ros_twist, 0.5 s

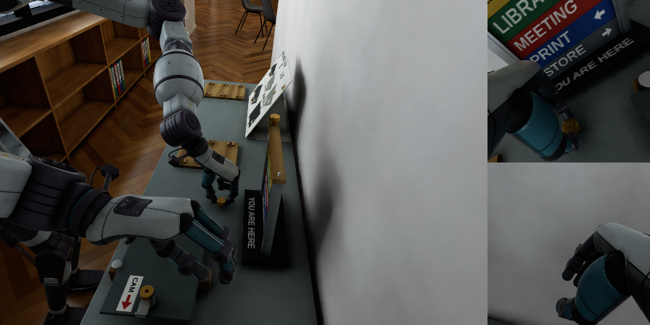R 579 -624 274, 59 -27 -76, 69 -32 65, 29, tips 21 33 153, 30 83 154, 6 83 155. L 642 -216 29, 0 1 -100, -98 20 0, 8, tips 22 -38 153, 23 -80 155, 9 -53 86. Base. Camera 554 -896 663, 17 79 -58, 98 -16 7

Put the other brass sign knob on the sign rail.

right_twist: {linear: {x: 0.000, y: 0.000, z: 0.000}, angular: {x: 0.00, y: 0.00, z: 0.00}}
right_gripper: {position: 0.029}
right_thumb: {thumb_x: 0.000, thumb_y: 0.000, thumb_z: 0.000}
right_index: {index_x: 0.000, index_y: 0.000, index_z: 0.000}
right_middle: {middle_x: 0.000, middle_y: 0.000, middle_z: 0.000}
left_twist: {linear: {x: 0.000, y: -0.003, z: 0.078}, angular: {x: 0.00, y: 0.00, z: 0.00}}
left_gripper: {position: 0.000}
left_thumb: {thumb_x: 0.000, thumb_y: 0.000, thumb_z: 0.000}
left_index: {index_x: 0.000, index_y: 0.000, index_z: 0.000}
left_middle: {middle_x: 0.000, middle_y: 0.000, middle_z: -0.008}
cmd_vel: {linear: {x: 0.000, y: 0.000}, angular: {z: 0.000}}
